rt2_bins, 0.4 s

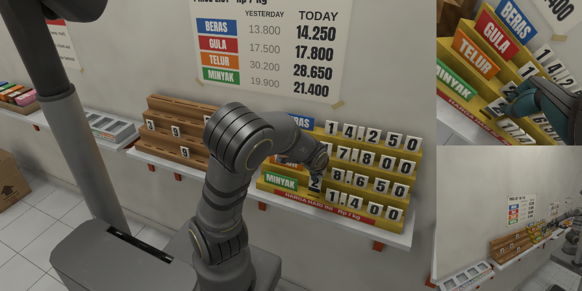R 431 -101 956, 8 0 -100, 99 -7 8, 0, tips 13 32 105, 13 46 106, 6 37 60. Base. Camera -283 -259 1585, 67 46 -57, 51 -86 -9

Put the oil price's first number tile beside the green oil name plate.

0 129 128 121 129 129 133 255 128 128 128 128 128 128 128 128 128 128 128 128
